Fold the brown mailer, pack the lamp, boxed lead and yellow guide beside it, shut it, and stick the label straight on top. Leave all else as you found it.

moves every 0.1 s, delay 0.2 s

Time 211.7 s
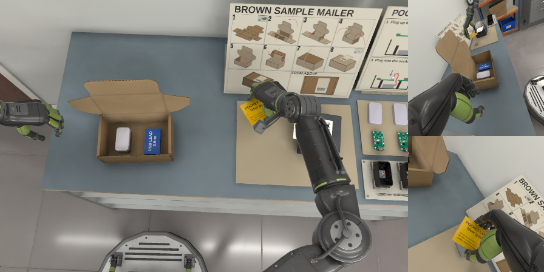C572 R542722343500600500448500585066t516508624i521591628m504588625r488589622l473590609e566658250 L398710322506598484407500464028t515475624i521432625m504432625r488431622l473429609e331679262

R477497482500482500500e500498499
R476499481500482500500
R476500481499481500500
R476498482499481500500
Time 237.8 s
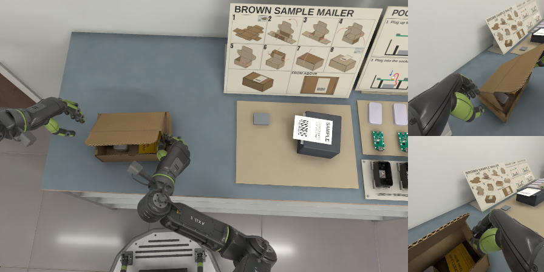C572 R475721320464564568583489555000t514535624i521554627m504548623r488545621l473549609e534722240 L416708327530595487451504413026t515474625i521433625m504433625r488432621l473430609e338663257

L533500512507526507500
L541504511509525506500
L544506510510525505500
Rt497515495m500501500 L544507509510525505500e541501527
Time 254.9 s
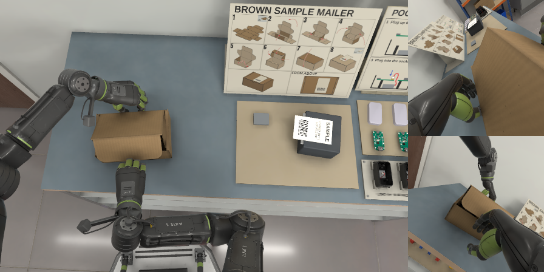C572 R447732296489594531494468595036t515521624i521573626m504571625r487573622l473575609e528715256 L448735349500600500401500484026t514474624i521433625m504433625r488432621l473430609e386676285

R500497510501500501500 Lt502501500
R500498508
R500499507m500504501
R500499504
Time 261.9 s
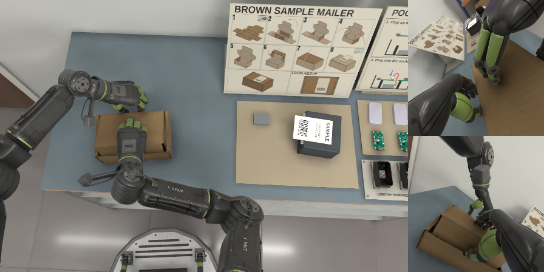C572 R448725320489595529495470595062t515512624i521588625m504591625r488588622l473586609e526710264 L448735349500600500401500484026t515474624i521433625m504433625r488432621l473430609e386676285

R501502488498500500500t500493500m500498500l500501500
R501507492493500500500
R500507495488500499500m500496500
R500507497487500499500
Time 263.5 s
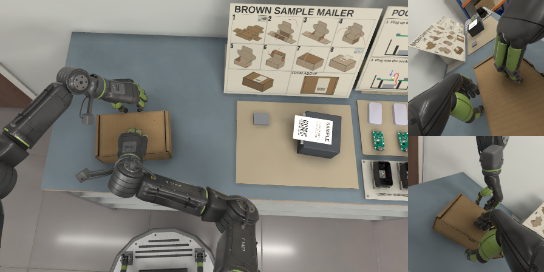C572 R449726312491599505494494600052t515513625i521580626m504579625r488581622l473581610e523711265 L448730350500600500401500484028t515475624i521432625m504432625r488431621l473429610e385675285

R525480499500479498500t500502500i500495500m500496500r500495500l499496500 L490469485508501501500
R527487501500478498500t500503500 L485478475513502502500
R528490501500476498500i500497500l500498500 L480483469516502502500
R531489501500473498500t500502500i500499500 L477485464518502502500
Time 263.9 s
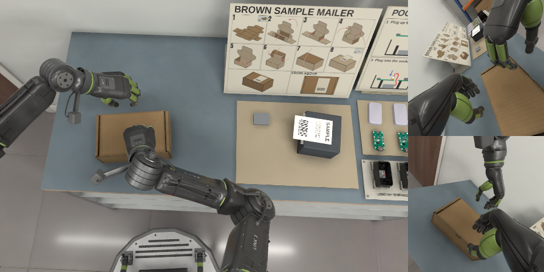C572 R458715312492600503469495595034t515521625i521571626m504571625r488572622l472574609e532705268 L445716346499600509401500485031t515476624i521430625m504430625r488430622l473428609e375667284

R534489502500471498500 L475485460519503503500
R535489502500470498500i500501500 L475486459519504503500e454491463
R536489502500470498500 L476486460519503502500
R535488502500470498500 L476487460519503502500
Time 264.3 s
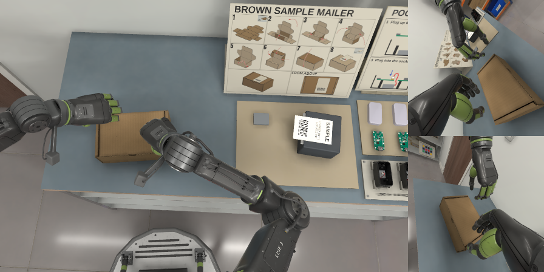C572 R472711313495600501433496574031t515523625i521569626m504570625r488571622l473573609e551697265 L434709331496593537401501488031t515476624i521430625m504430625r488430622l473428609e352665272

R535489501500470498500 L475487460519503503500
R535489501500470498500 L474487460519503503500
R528491500500476499500 L480489468516502502500
R513495499500488499500 L490494484508501501500
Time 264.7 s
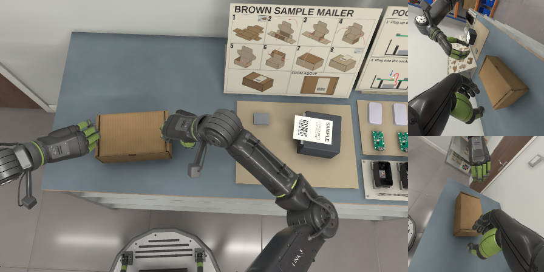C572 R488706314498600500407498536032t515523625i521570626m504570625r488571622l473573609e563688262 L422703315496578563400501493031t515476624i521430625m504430625r488430622l473428609e335662252

R503498500500497499500
hold
R500500500500500500500
hold
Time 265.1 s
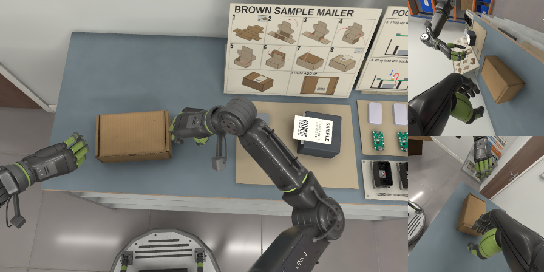C572 R493705314499600500402499521032t515523625i521570626m504570625r488571622l473573609e565685262 L418701309496570571400500494031t515476624i521430625m504430625r488430622l473428609e329661241

hold
hold
hold
B500500495
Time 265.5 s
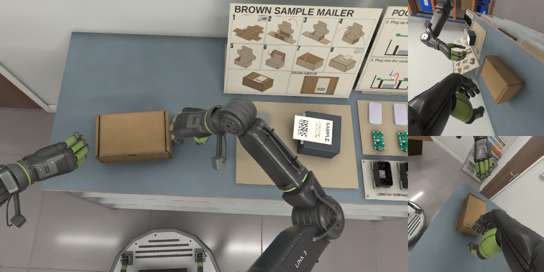C572 R493705314499600500402499521032t515523625i521570626m504570625r488571622l473573609e565685262 L418701309496571571400500494031t515476624i521430625m504430625r488430622l473428609e329661241

L501499499 B500500485
B500500474
B500500464
B500500454
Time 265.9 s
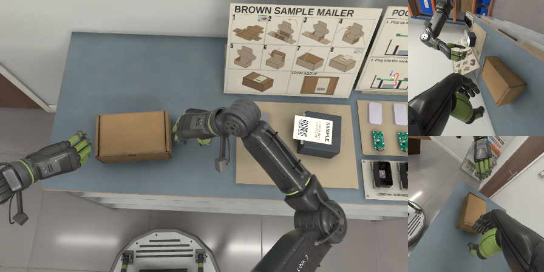C572 R496705313499600500403500524032t515523625i521570626m504570625r488571622l473573609e566685260 L421701310498571571400500497031t515476624i521430625m504430625r488430622l473428609e330661243

B500500445
B500500438
B500500432
B500500427
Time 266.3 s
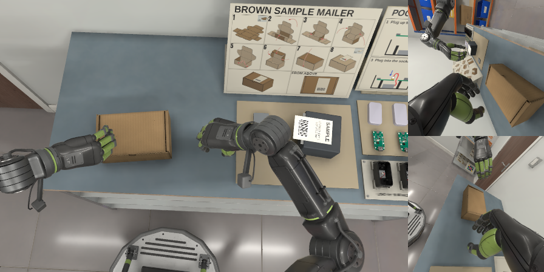C572 R512705306499600500407499538032t515523625i521570626m504570625r488571622l473573609e573685244 L438701314509571570401500512031t515476624i521430625m504430625r488430622l473428609e337661261

B500500424
B500500423
B500500423
B500500425
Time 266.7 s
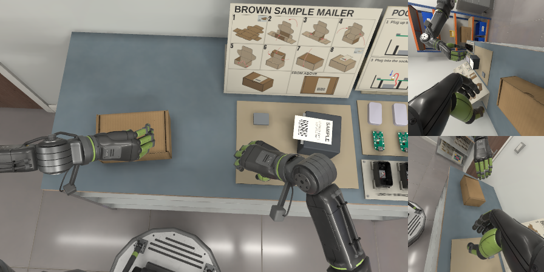C572 R534705291499600500418499558032t515523625i521570626m504570625r488571622l473573609e579685218 L464701316524571566406500534031t515476624i521430625m504430625r488430622l473428609e352661286

B500500429
B500500435
B500500441
B500500449
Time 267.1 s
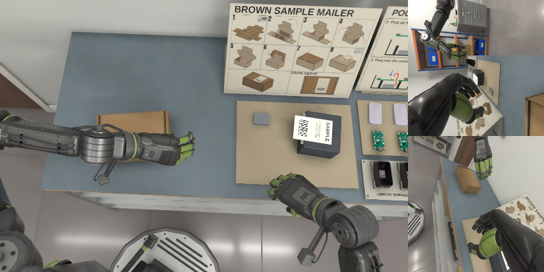C572 R552705271499600500434499575032t515523625i521570626m504570625r488571622l473573609e579685189 L489701311539571559416500555031t515476624i521430625m504430625r488430622l473428609e374661308

B500500458
R499499499 B500500468
B500500479
B500500490
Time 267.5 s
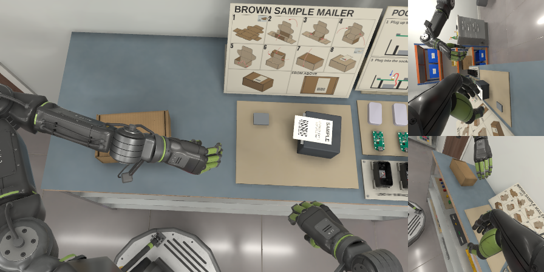C572 R561705256499600501445499584032t515523625i521570626m504570625r488571622l473573609e576685170 L505701306547571553425500566031t515476624i521430625m504430625r488430622l473428609e392661320

hold
hold
hold
Le501495501
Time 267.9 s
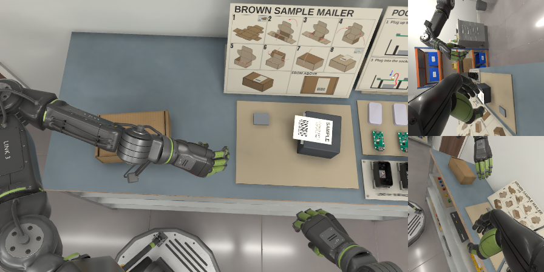C572 R562705253499600500448499585032t515523625i521570626m504570625r488571622l473573609e574685165 L508701304548571552427500568031t515476624i521430625m504430625r488430622l473428609e397661322

Le502489502
Le504486502
Le502484503
Le504485502
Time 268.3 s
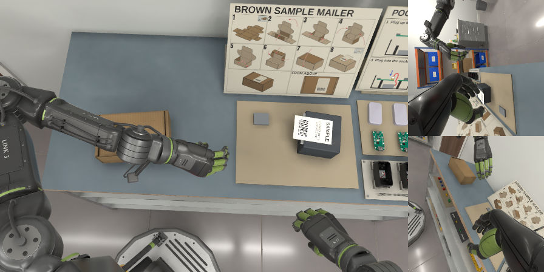C572 R562705253500600500448499585032t515523625i521570626m504570625r488571622l473573609e574685165 L507701304548571552427500568031t515476624i521430625m504430625r488430622l473428609e397659322

Le503486502
Le505485502
Re500501500 Le505485502
Le505485501
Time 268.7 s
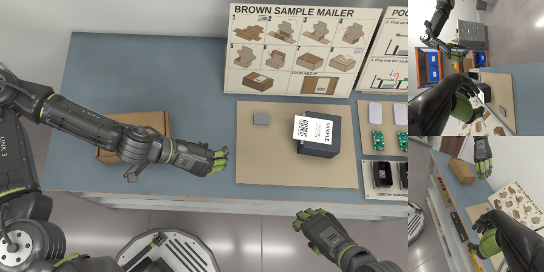C572 R562705253500600500448499585032t515523625i521570626m504570625r488571622l473573609e574685165 L507701304548571552427500568031t515476624i521430625m504430625r488430622l473428609e398652323

L500499498e506486501
L501499499501501500500e508485501
L509502505510509501500e514482504
L519506512522519502500e526481506
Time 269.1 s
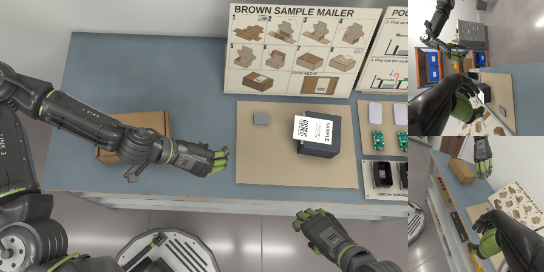C572 R562705253500600500448499585032t515523625i521570626m504570625r488571622l473573609e574685165 L507701304548571552427500568031t515476624i521430625m504430625r488430622l473428609e400646324

L526508515528524502500e534480506
L527509516529525502500
L526508517530525503500
L525507517530525502500
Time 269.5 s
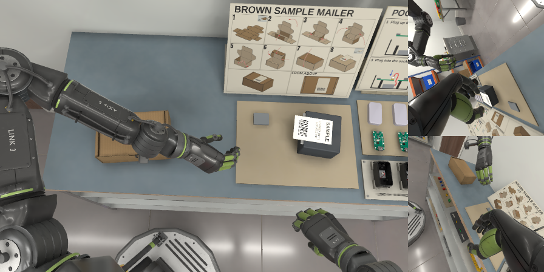C572 R562705253500600500448499585032t515523625i521570626m504570625r488571622l473573609e574685165 L517703310563554556449473582031t515476624i521430625m504430625r488430622l473428609e410638326

L525507518529525502500
L526508518529525503500
L526508519529525503500
L526508518528524502500
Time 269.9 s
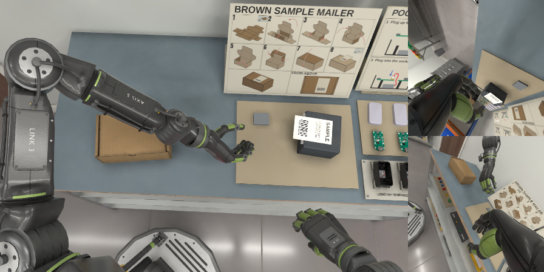C572 R562705253500600500448499585032t515523625i521570626m504570625r488571622l473573609e574685165 L529707318582532547482435574031t515476624i521430625m504430625r488430622l473428609e427629325

L519505514522518501500
L510503508513511501500
L506501505508507501500
L505501504507506501500
